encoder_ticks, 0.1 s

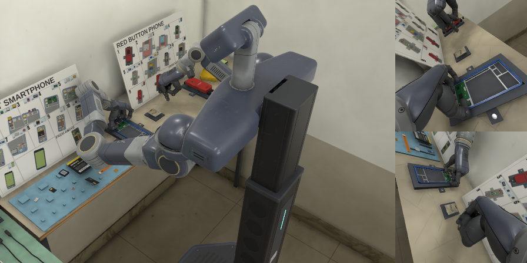R joints 56 49 -56 104 60 -89 -15, 485 -215 76, 0 0 -100, 77 64 0, 0, tips 21 44 80, 17 48 125, 6 44 74, -10 40 66, -22 39 60. L joints 9 71 -68 47 95 -77 -56, 558 -19 17, -12 1 -99, -1 100 2, 29, tips 15 -16 107, 16 -77 107, 6 -45 64, -10 -42 58, -22 -41 52. Torso joints 538. Base. Camera -434 849 1078, 45 -62 -64, -79 -61 4
2687,2604,1413,3234,2733,1034,1880,0,21,44,80,17,48,125,6,44,74,-10,40,66,-22,39,60,2153,2854,1277,2586,3126,1170,1406,29,15,-16,107,16,-77,107,6,-45,64,-10,-42,58,-22,-41,52,538,0,0,2048

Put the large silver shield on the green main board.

2687,2604,1413,3234,2733,1034,1880,0,21,45,80,17,48,124,6,44,74,-10,40,66,-22,39,60,2153,2854,1277,2587,3126,1170,1407,31,15,-14,108,16,-79,108,6,-45,70,-10,-42,60,-22,-41,55,538,0,0,2048
